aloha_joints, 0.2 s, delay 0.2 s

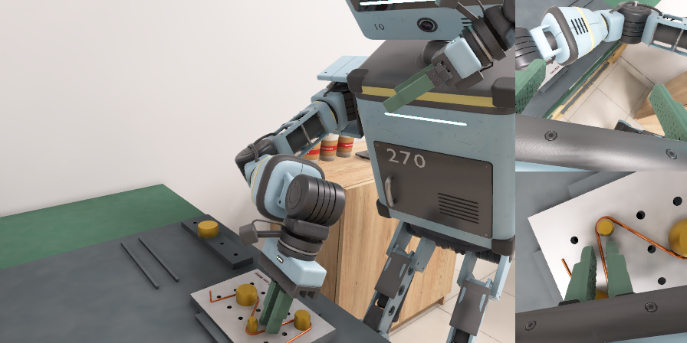R joints 95 6 -71 77 -137 96 80, 602 -18 849, 34 -11 -93, -31 -95 0, 12. L joints 105 29 -32 131 -86 89 29, 369 42 1188, 23 -76 -61, -94 -34 7, 110. Torso joints 394. Camera 998 354 1278, -67 -68 -31, -71 70 0
[1.840, 0.514, -0.551, 2.283, -1.508, 1.554, 0.510, 1.00, 1.661, 0.110, -1.246, 1.348, -2.387, 1.679, 1.398, 0.11, 0.394]

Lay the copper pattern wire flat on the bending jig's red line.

[1.840, 0.514, -0.552, 2.283, -1.508, 1.554, 0.511, 1.00, 1.709, 0.120, -1.213, 1.389, -2.346, 1.748, 1.398, 0.30, 0.394]
